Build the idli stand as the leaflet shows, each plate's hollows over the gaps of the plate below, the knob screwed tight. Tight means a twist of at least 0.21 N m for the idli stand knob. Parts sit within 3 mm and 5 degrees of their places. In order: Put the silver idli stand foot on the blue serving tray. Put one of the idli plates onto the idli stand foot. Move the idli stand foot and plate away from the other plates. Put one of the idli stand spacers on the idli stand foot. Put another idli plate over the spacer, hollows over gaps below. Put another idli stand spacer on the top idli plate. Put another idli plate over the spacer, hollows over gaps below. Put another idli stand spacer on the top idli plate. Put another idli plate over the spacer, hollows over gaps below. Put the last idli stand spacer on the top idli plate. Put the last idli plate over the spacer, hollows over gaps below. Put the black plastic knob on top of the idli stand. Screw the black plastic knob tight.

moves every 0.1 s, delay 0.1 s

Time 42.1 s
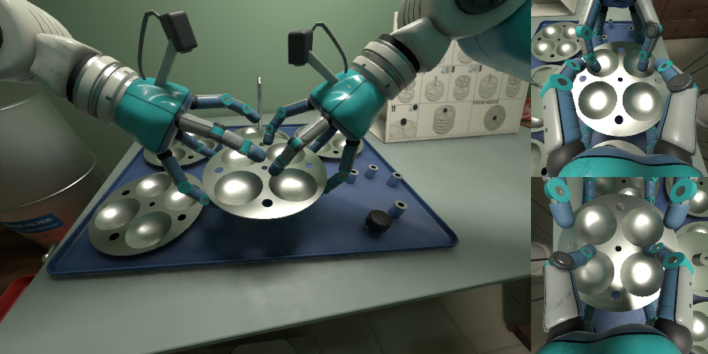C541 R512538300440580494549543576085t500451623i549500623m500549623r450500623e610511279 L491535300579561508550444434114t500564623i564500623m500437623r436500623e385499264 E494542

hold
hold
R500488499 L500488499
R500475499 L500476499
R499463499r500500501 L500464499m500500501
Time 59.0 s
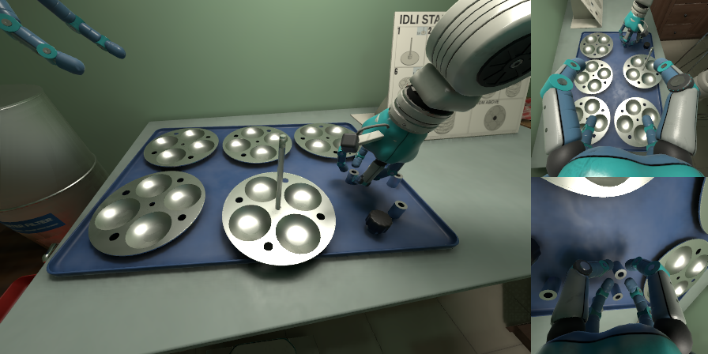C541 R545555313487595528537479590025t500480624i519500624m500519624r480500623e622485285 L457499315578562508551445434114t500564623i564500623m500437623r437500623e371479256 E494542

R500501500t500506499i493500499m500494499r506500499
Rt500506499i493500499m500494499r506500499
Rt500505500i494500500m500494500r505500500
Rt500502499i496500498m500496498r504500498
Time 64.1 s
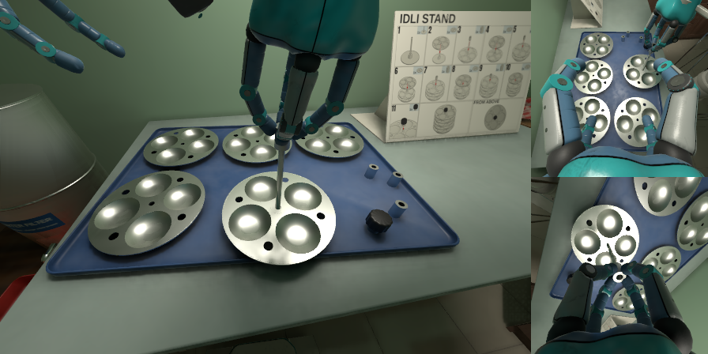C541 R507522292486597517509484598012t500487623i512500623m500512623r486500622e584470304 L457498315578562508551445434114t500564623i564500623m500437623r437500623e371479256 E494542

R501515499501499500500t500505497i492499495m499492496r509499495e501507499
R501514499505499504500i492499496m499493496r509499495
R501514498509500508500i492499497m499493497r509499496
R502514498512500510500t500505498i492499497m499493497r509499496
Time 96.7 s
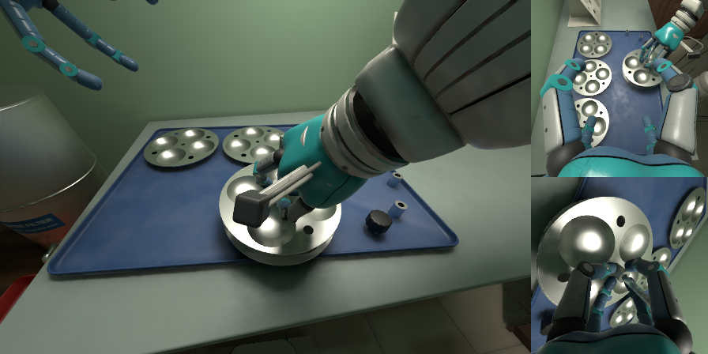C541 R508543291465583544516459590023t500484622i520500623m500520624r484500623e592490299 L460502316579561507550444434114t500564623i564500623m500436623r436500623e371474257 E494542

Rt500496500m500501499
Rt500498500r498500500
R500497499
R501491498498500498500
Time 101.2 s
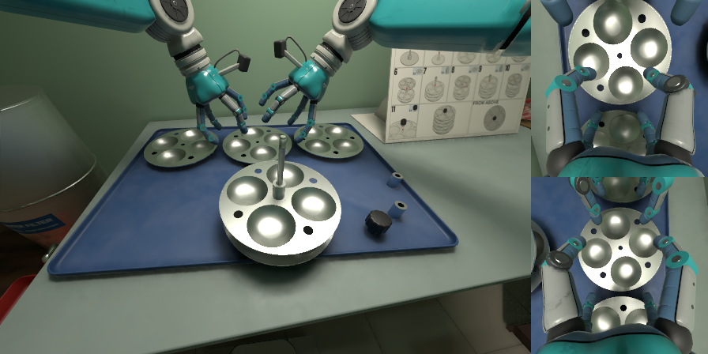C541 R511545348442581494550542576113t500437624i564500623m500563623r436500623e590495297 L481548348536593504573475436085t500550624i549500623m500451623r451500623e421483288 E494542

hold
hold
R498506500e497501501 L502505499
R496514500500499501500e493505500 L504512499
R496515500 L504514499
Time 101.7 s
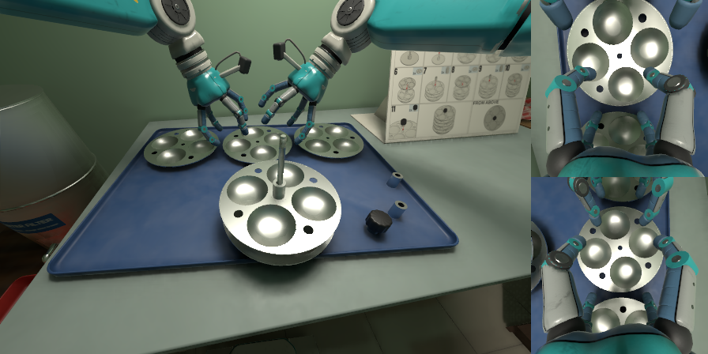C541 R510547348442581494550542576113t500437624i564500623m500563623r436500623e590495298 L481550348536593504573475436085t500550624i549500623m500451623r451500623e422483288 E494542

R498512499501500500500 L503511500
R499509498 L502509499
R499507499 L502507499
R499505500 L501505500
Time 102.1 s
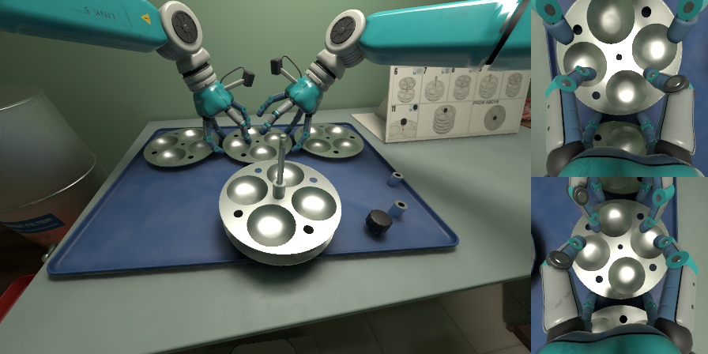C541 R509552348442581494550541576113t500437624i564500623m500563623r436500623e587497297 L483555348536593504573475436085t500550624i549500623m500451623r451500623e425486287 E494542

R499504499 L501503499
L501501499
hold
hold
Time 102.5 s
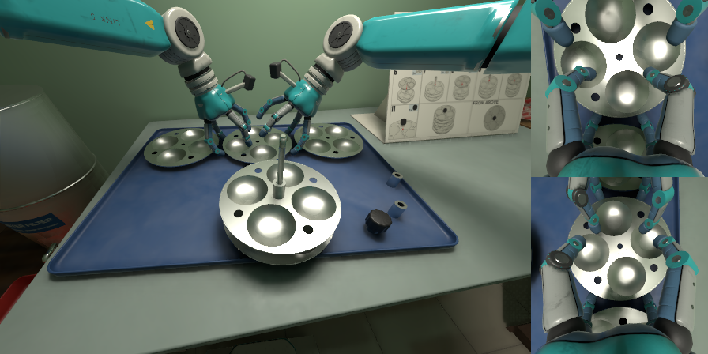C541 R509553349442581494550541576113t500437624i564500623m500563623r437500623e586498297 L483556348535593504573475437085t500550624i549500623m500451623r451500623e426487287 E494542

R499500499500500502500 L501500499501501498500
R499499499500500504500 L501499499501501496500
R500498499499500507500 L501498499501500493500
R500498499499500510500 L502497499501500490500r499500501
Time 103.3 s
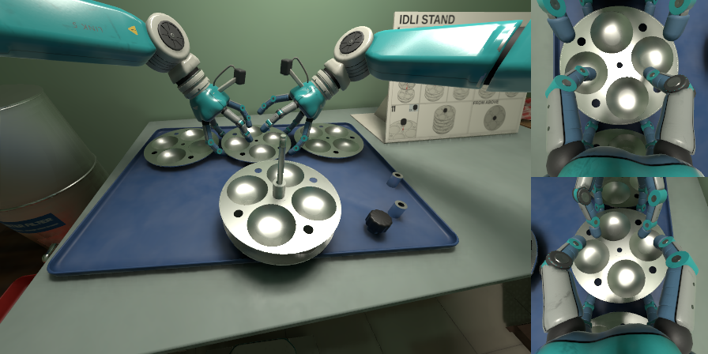C541 R509552349428569492541551575114t500437624i564500623m500564623r436500623e588502295 L484555348552585505567463436086t500550624i549500623m500450623r450500623e421491286 E494542

R497499498500500509500 L505498499502500491500
R495499498500500507500 L505499499501500493500
R495499499500500507500 L506499500501500494500
R496499499499500507500 L505499500501500493500
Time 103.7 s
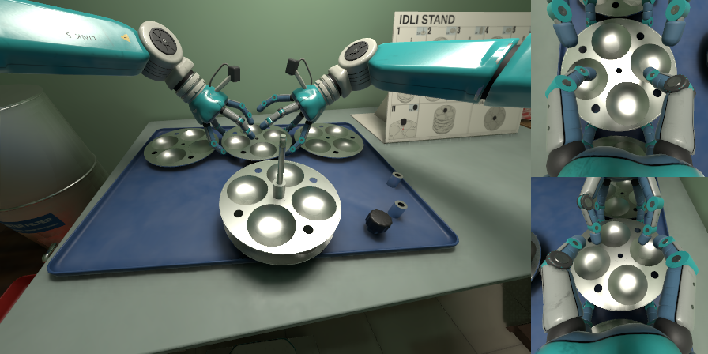C541 R507551348421560492535556575114t500437623i564500623m500564623r437500623e588506293 L486554348561579506562457435086t500550624i549500623m500450623r451500624e419494284 E494542

R496499498499500507500 L504499500501500492500
R496499498500500508500 L504499499501500493500
R496499498500500506500r500500501 L504499499501500495500
R497498498500500503500 L504498499501500496500
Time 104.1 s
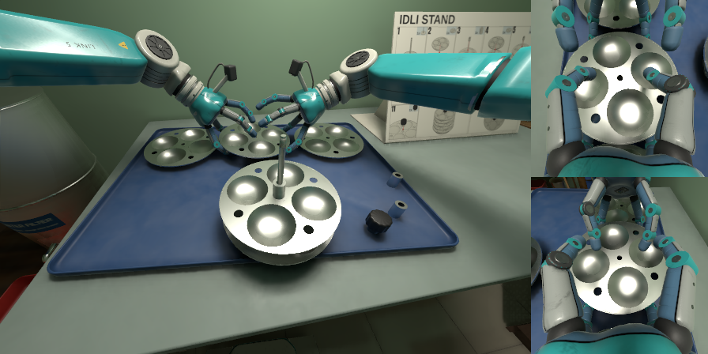C541 R506551348415552492529560574114t500437623i564500623m500564623r437500623e587509291 L487554349568573507558451435086t500550624i549500623m500450623r451500624e419497283 E494542

R498496499 L503496499501500498500r499500500
R501494499500500499500r499500500 L500494499500500501500
R502489499501500496500m500498501 L498489499500500504500r500500499
R503485499501500494500 L497486499500500506500
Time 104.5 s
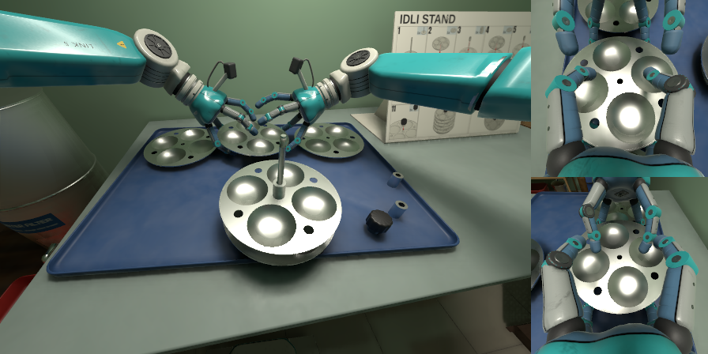C541 R506549348415552491529561574114t500436623i564500623m500564623r436500624e587509291 L487552348569572507558451435086t500550624i549500623m500450623r450500624e418497282 E494542

R503480499501500493500 L497481499500500508500
R502477499501500492500m500499500 L497478499499500509500
R501477499e508482508 L499476499
R500478500500500498500e506486506 L499478499500500502500
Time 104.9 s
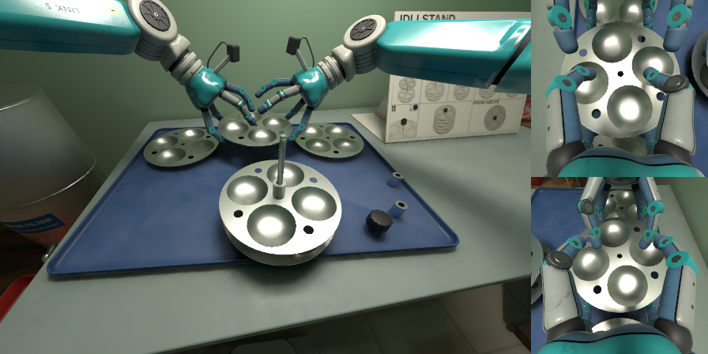C541 R507541348421561492536556575113t500436623i564500623m500563623r436500624e591504293 L486544348560579506563457435086t500550624i549500623m500450623r450500623e416490284 E494542

R500483499 L500483499
R500487499 L500488499r501500500
R500492499 L500492499
hold
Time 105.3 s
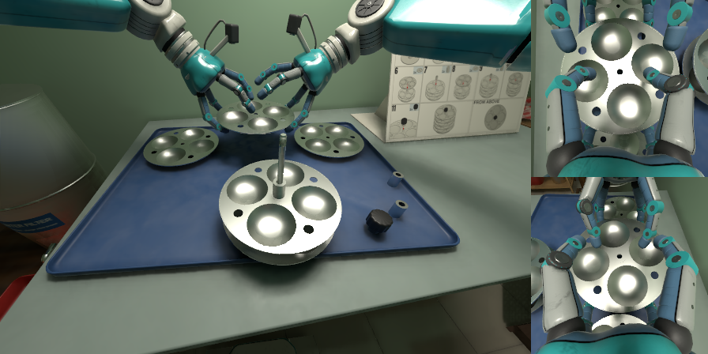C541 R507535348422562492536556575113t500436623i564500623m500563623r436500624e593499295 L486538348560580507563458435086t500550624i549500623m500450623r450500623e414486285 E494542

hold
Rm500501500 Lr501500501
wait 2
R500488498500499500500 L501488497500499500500r502500500
R500475498500498500500m500499500 L501476496500498500500
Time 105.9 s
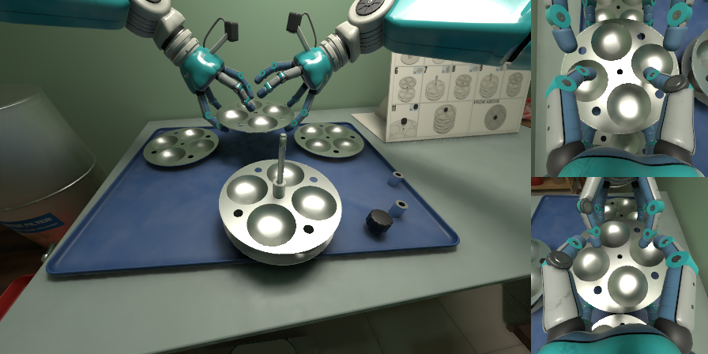C541 R507535348422562492536556575114t500436623i564500623m500564623r435500624e593499295 L486538348560580506563458435086t500550624i549500623m500450623r450500624e414486285 E494542

R500464497500498500500 L501465495500497500500
R501459494500497500500r501500500 L501460492500497500500
R502458488500496500500r501500499 L502458485500496500500
R504463479500495500500 L504463476500496500500
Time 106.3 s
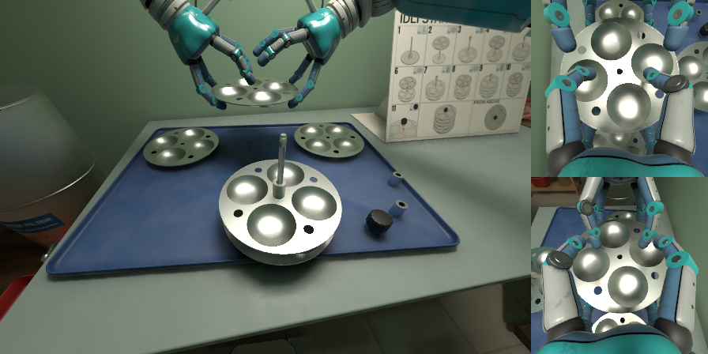C541 R507520346422562489533556576114t500437623i564500623m500564623r436500624e595493297 L487523346560580509566458438086t500550624i549500623m500450623r451500623e410479285 E494542

R506474468500495500500 L506475465500496500500
R507487461500496500500e527498489 L508487458500496500500
R508496457500496500500 L509496454500496500500
R509499456500496500500 L509499453499497500500
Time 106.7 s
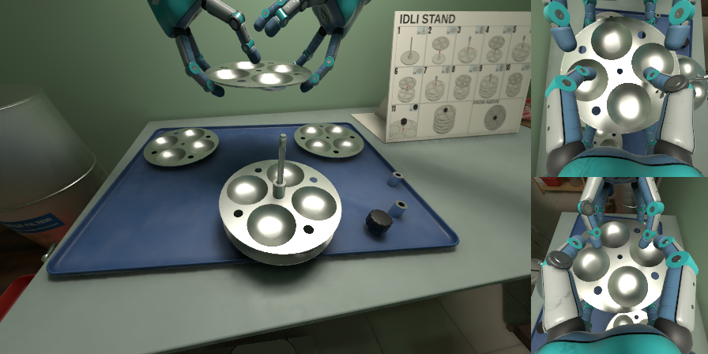C541 R510511333423562484528555578114t500437623i564500623m500564623r436500623e603490295 L489514331559580513570458442086t500550624i549500623m500450623r451500623e400472283 E494542

R509500456499496501500 L509501453499497500500e488492494
R509501456499496500500m500498501r500500501 L509500453500496500500
R508501457500497500500 L509500454500496500500
R508500458500497500500 L509500456499497500500
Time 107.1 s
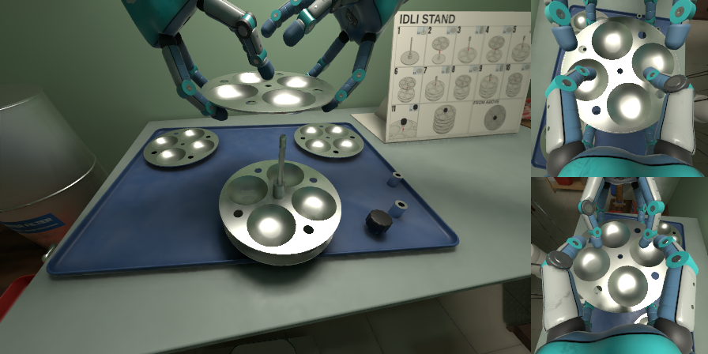C541 R514512314424562480524556579114t500436623i564500623m500564623r436500623e614492288 L493515311558580516573458446086t500550624i549500623m500451623r451500623e395468280 E494542

R507499463500497500500 L508499462499498500500
R506500470 L506499469
R504501477 L504501476
R503503482m500499500 L504503482
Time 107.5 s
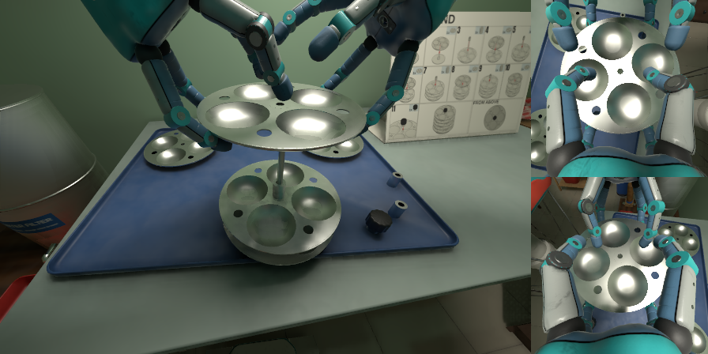C541 R517512299424562478522555580114t500436623i564500623m500564623r436500623e622492283 L497515296557580517574458448086t500550624i549500623m500451623r451500623e394468280 E494542

R502506489 L503506489500500500500
R501508495 L501509495
R500508498 L500509498r500500499
R500507499 L500507499
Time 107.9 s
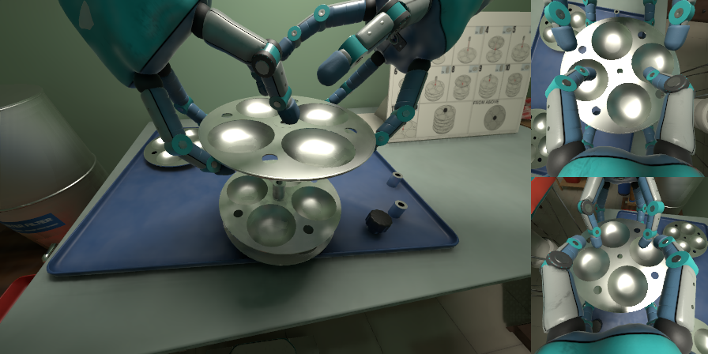C541 R518515295424561478522556580114t500436623i564500623m500564623r436500623e624493280 L497519292557580517574458448086t500550624i549500623m500451623r451500623e395471280 E494542

Rm500499500
hold
hold
Lr501500501
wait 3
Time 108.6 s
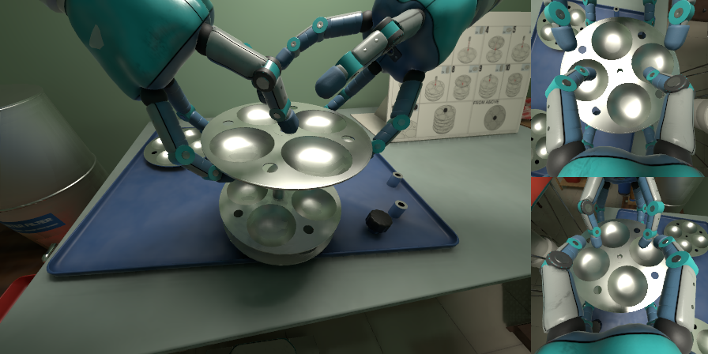C541 R518517295424561478522556580113t500436623i564500623m500563623r436500623e624495279 L498520292557580517574458448086t500550624i549500623m500451623r451500623e395473280 E494542

R500500499 L500500499
R499502499 L499502499
R499503499 L499503499
R500503499 L500503500
R500503499 L501503500
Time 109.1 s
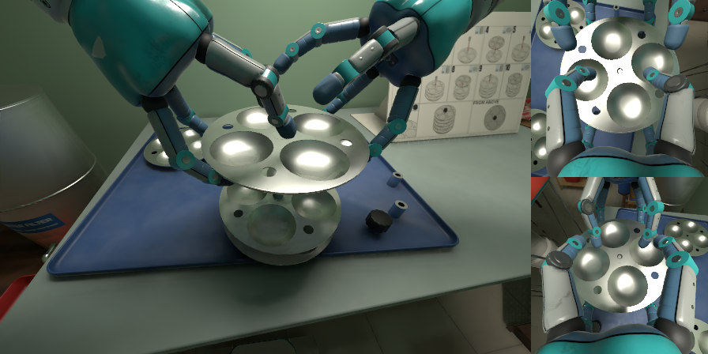C541 R517518295424561478522556580113t500436623i564500623m500563623r436500623e624495279 L497521292557580517574458448086t500550624i549500623m500451623r451500623e395474280 E494542

R500503499 L501503499
hold
R500500499
L500499499
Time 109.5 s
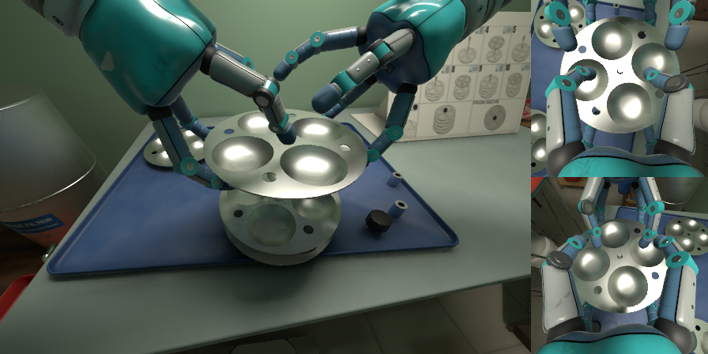C541 R517519295424561478522556580114t500436623i564500623m500564623r436500623e624496279 L497523292557580517574458448086t500550624i549500623m500451623r451500623e395475280 E494542

hold
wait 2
R500509499 L500509499
R500521499m500499500 L500521499e500513498
R500528499m500499500 L500527499e501518497
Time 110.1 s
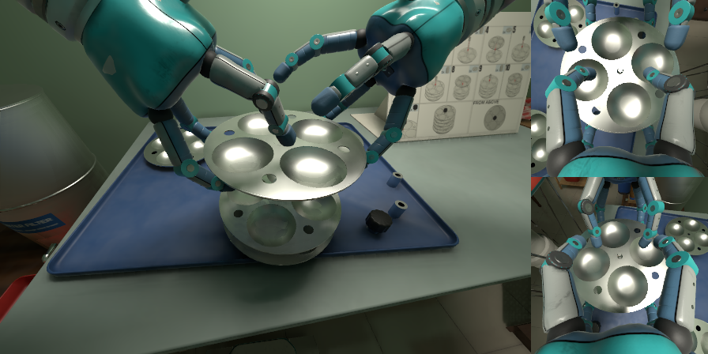C541 R517521295424561478522556580114t500436623i564500623m500564623r436500623e624497278 L497525292557580517574458448086t500550624i549500623m500451623r451500623e395476279 E494542

R501528499m500500501 L501527499e501519497
R501522499m500500501 L501522499
R500514499 L500514499
R500509499m500499500 L500508500
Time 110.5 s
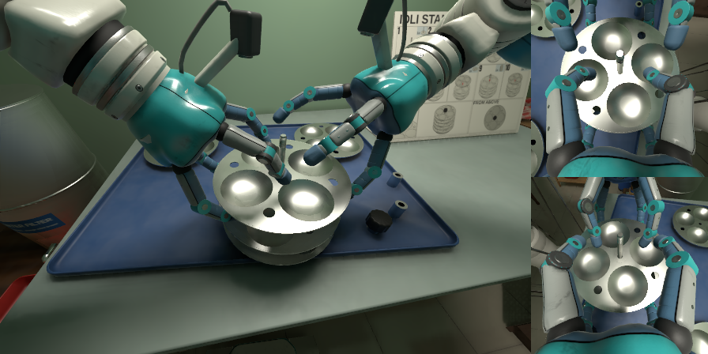C541 R518533295424561478521556580115t500436623i564500623m500564623r436500623e623502275 L497536292557580517574458448086t500550624i549500623m500451623r451500623e396484278 E494542

R501506499 L499506499
R504503500 L497503498
R507500502 L493500497
R509498503 L491498497500500499500
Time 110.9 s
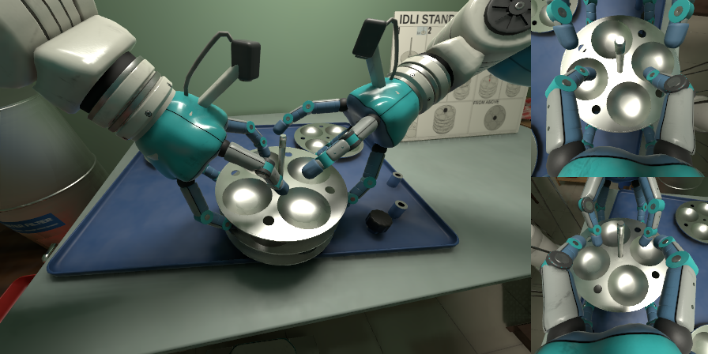C541 R518536295424561478521556580114t500437623i564500623m500564623r436500624e623504274 L497540292557580517574458448086t500550624i549500623m500451623r451500623e395486277 E494542

R510498502 L490498496r499500500
R510498502 L489498496
R511497502 L489498496
R512495503 L489495496
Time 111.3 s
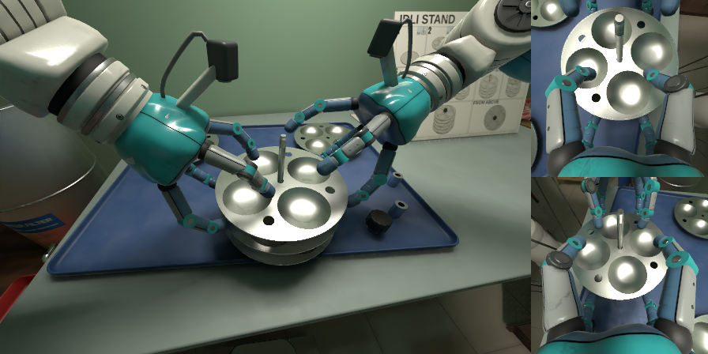C541 R522536296424561478522556580114t500437623i564500623m500564623r436500624e626503273 L492539290558580517574457448086t500550624i549500623m500451623r451500623e391485275 E494542

R511493503 L489493496
R507494501 L493494498
hold
hold
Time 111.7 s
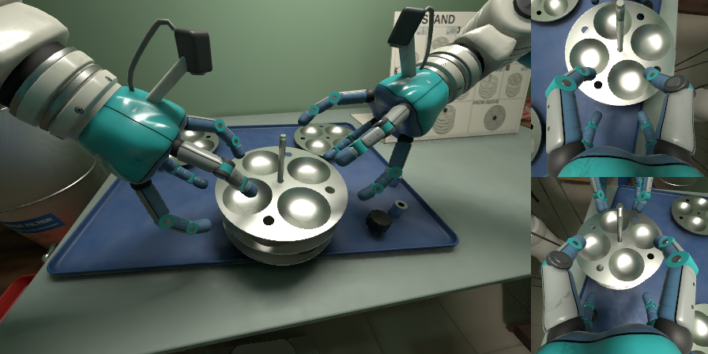C541 R527534298424562478522556580114t500437623i564500623m500564623r436500624e628501271 L488538289558580518574458448086t500550624i549500623m500451623r451500623e387483272 E494542

hold
R505498498502499496500t500508500i492500500m500492500r507500500 L497495498
R511498497505498493500t500511500i488500500m500489500r511500500 L493490498500501500500
R514498497506497491500t500510500i489500500m500489500r511500500 L490487498
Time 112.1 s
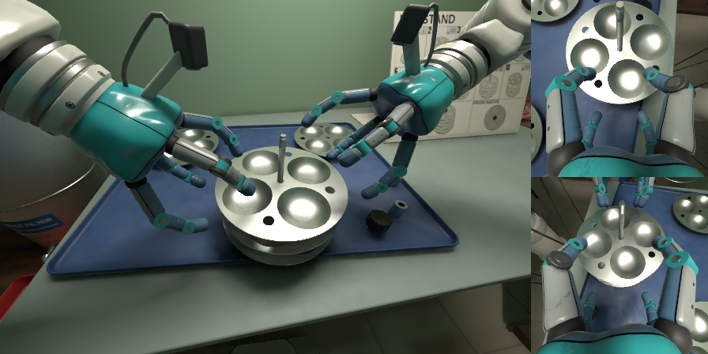C541 R528534297427565478523553582105t500441624i560500623m500560623r440500624e629500271 L487536289558580517574457448086t500550624i549500623m500451623r451500623e386482272 E494542

R514499496506497490500t500506500i489500500m500489500r511500500 L489487498500502500500
R514500496507498490500t500504500i488500500m500489500r511500500 L489487501
R514501496507498490500t500504500i488500500m500489500r511500500 L489486505500502501500e491481496
R514501497506498490500t500506500i488500500m500488500r511500500 L488485509500502501500e492478496
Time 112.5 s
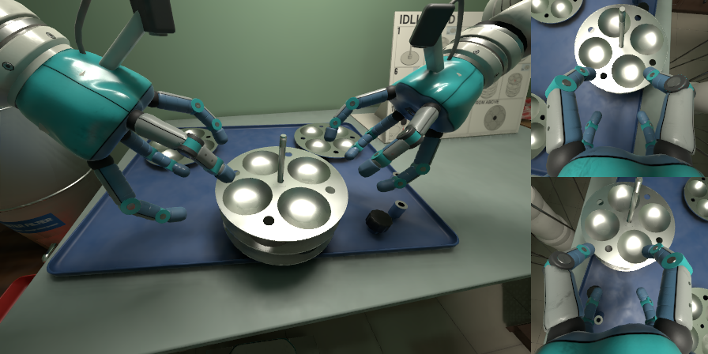C541 R535535296438576483527541587083t500450624i546500623m500546623r453500624e632494272 L483531289558580516573457446086t500550624i549500623m500451623r451500623e382477270 E494542

R513502497506498490500t500508500i488500500m500488500r512500500 L486484513500503500500
R513504496506497490500t500508500i488500500m500488500r512500500 L485482516500503500500
R513504496506497490500t500511500i493500500m500489500r512500500 L485479517500503500500
R513504496506498490500t500512500i494500500m500494500r506500500 L486477517500503500500
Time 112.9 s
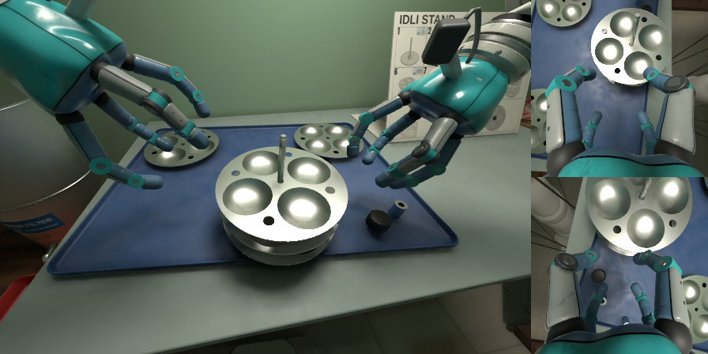C541 R541537295450586488528529592060t500459624i532500623m500532624r467500624e633489272 L476524295559580514571458443086t500550624i549500623m500451623r451500623e378468267 E494542

R513505496506498490500t500513500i496500500m500496500r505500500 L487476516500503500500
R512506497507497491500t500509497i484500495m500485495r515500495 L487475515500503500500
R512506497507497490500t500503500i498500500m500499500r502500500 L486475515500503500500
R512506496506498490500t500501500r498500500 L485477517500503501500
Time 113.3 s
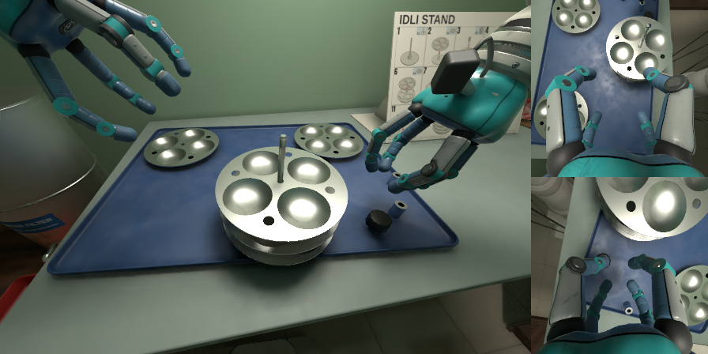C541 R546540294464593496528515595035t500473622i522500622m500522622r478500622e634487272 L471514302559580511568458440086t500550624i549500623m500451623r451500623e376461264 E494542

R512506496506498490500 L484481518500503501500
R512507497506498490500 L485486518500503500500
R512507497507498490500m500501500 L486490516500503500500
R512507496507497490500i501500500 L487494514500502500500
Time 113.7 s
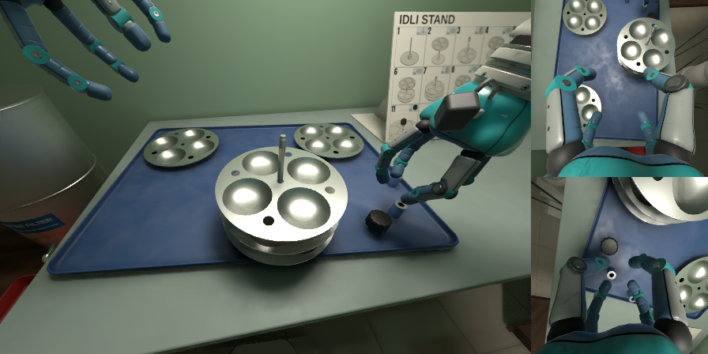C541 R552543293478597504527502596040t500473623i526500623m500527623r474500623e634486272 L464507310560580508565458437086t500550624i549500623m500451623r451500623e375459263 E494542

R511506496506497491500 L489496512500502500500
R509505497505498492500 L492498509
R507504498504499494500 L495499506
hold
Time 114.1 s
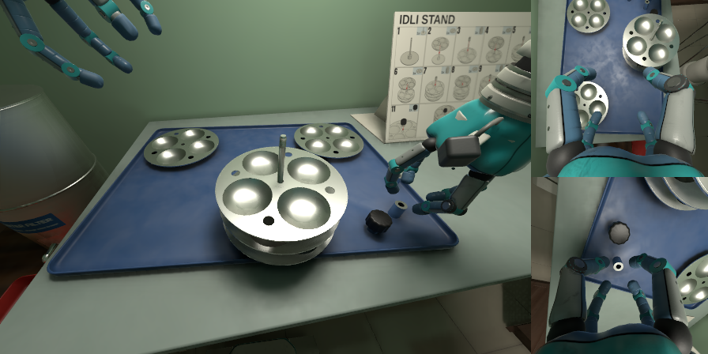C541 R557546292490599512523491597040t500473623i527500623m500527623r473500623e633487273 L459506315560580506564458435086t500550624i549500623m500451623r451500623e375460263 E494542

hold
hold
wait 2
R501508500500500499500t500505500i495500500m500495500r504500500e499502501
R501517501
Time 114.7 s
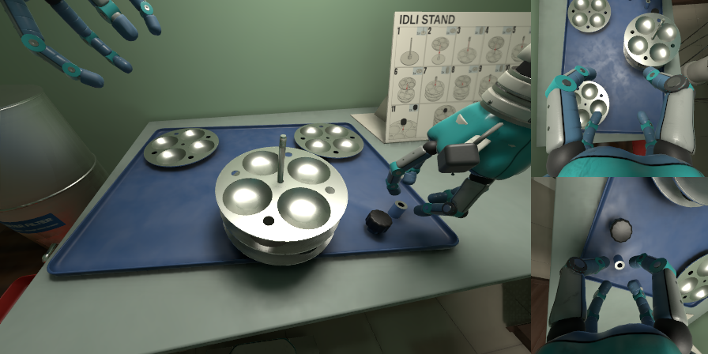C541 R557547292491599513522490597040t500473623i527500623m500527623r473500623e633487273 L459506316560580506564458435086t500550624i549500623m500451623r451500623e375460263 E494542

R500519502t500505500i495500500m500495500r504500500
R500515502t500505500i494500500m500495500r505500500
R500510501t500505500i494500500m500495500
R500505499t500505500i494500500m500495500r505500500
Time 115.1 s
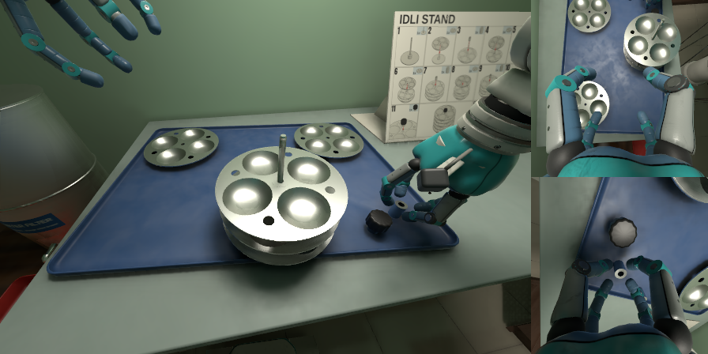C541 R557554293492599513522489597029t500479623i521500623m500521623r478500623e632491273 L459506315560580506564458435086t500550624i549500623m500451623r451500623e375460263 E494542

R500502499t500505500i494500500m500494500r505500500
R500500500t500505500i494500500m500494500r505500500
Rt500505500i494500499m500494499r505500500
Rt500503500i494500499m500494499r505500500
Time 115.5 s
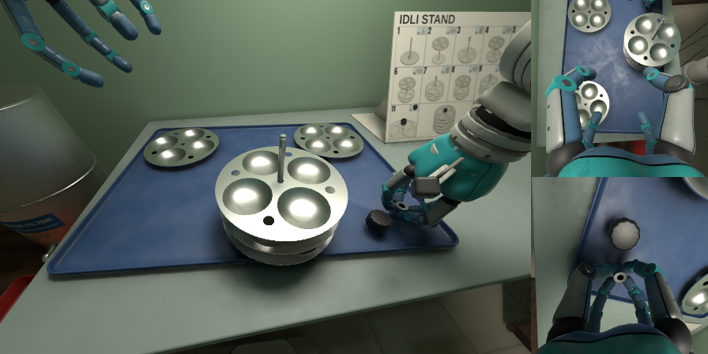C541 R557556293492599513522489597016t500486623i514500624m500515624r483500623e632492272 L459506316560580507564458435086t500550624i549500623m500451623r451500623e375460263 E494542

Rt500501500i497500499m500497499r501500500
Rt500505497i492500496m500491496r507500496
R500497499t500510495i486500492m500485492r513500493
R500491499t500512493i482500490m500482490r517500491
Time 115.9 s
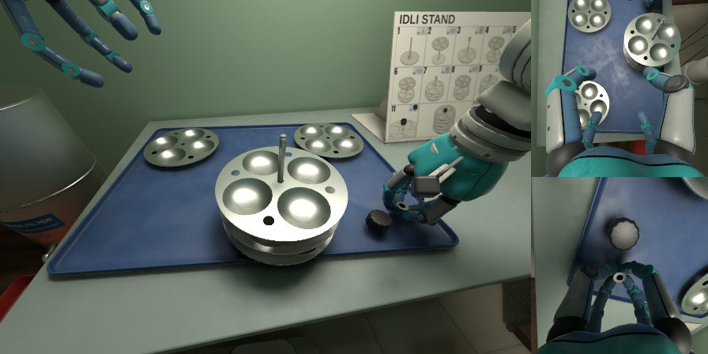C541 R557556293492599513522489597014t500487624i512500624m500514624r485500623e632492272 L459506316560580507564458435086t500550624i549500623m500451623r451500623e375460263 E494542

R499483499i483500490r515500491
R497474500
R492467500501499500500
R479465501500498500500r515500492
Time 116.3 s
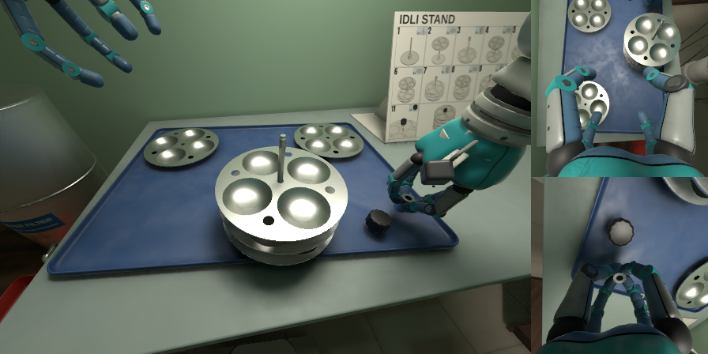C541 R556549293492599513522489597012t500488623i511500623m500513623r486500622e632489274 L459506316560580506564458435086t500550624i549500623m500451623r451500623e375460263 E494542

R467466502500497500500
R463465502500497500500
R465464502500497500500e465490531
R467462502500496500500e465484529
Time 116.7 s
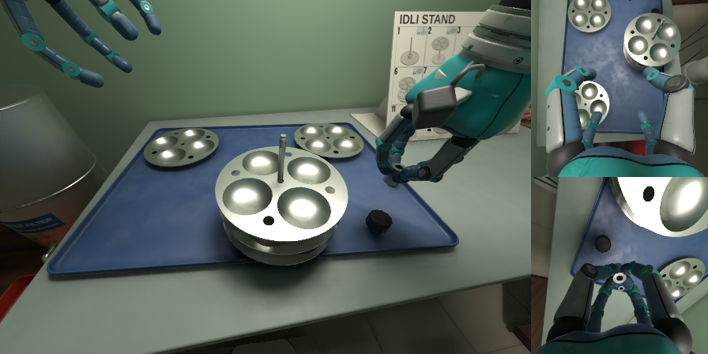C541 R545535294492599513519489598011t500488623i511500623m500513623r486500622e622486285 L459506316560580506564458436086t500550624i549500623m500451623r451500623e375460263 E494542

R466461501500496500500
R464464502500496500500
R463469502500496500500
R463480502500497500500
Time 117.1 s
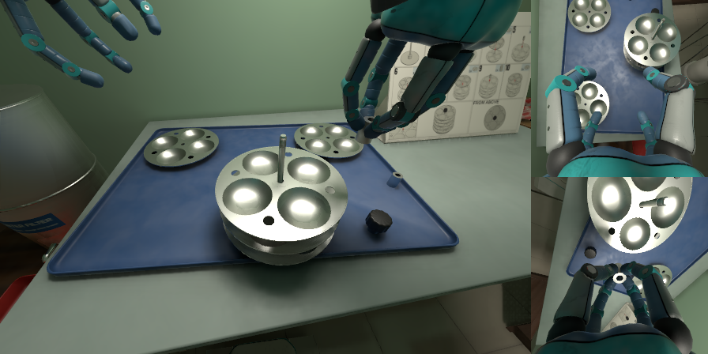C541 R530519295491599512513489599011t500488623i511500623m500513623r486500622e605479297 L459506316560580507564458436086t500550624i549500623m500451623r451500623e375460263 E494542

R466491501500497501500
R474498501
R483500501500498500500
R491501500
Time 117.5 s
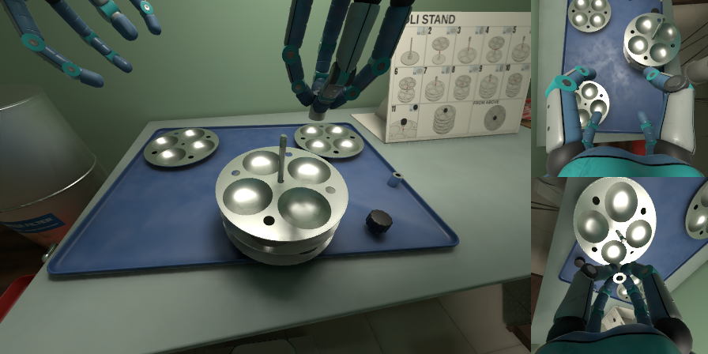C541 R516514296490599512509489599011t500488623i511500623m500513623r486500622e591477302 L459506316560580506564458436086t500550624i549500623m500451623r451500623e375460263 E494542

hold
hold
hold
hold
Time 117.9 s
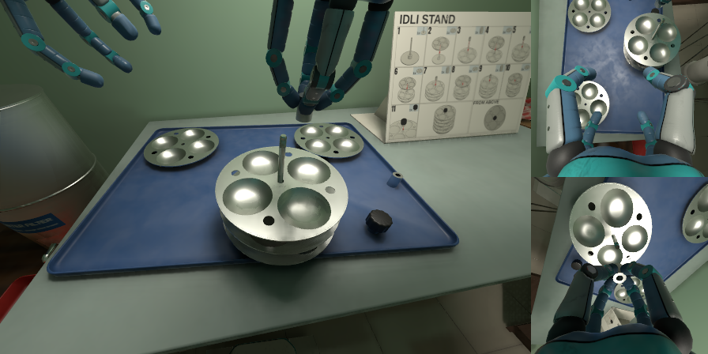C541 R513515297490599511507489599011t500488623i511500623m500513623r486500622e588477303 L459506316560580506564458435086t500550624i549500623m500451623r451500623e375460263 E494542

hold
hold
R493500494e493493502
R486501488e486487504
R486501487e486489504
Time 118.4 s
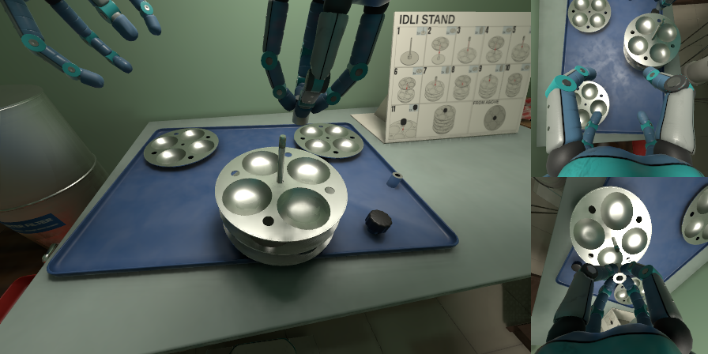C541 R511516295490599511507489599011t500488623i511500623m500513623r486500622e587476303 L459506316560580506564458436086t500550624i549500623m500451623r451500623e375460263 E494542

R490501490e488497502
R495501495
R498501498
R500502499
